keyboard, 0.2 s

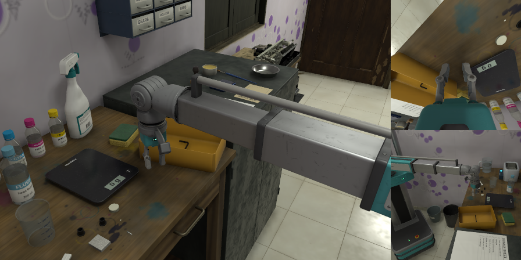R -103 527 709, 0 100 0, -90 0 -44, 25. Camera 623, 0 52 86, 100 0 0

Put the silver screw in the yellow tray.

> a13 s37 q8
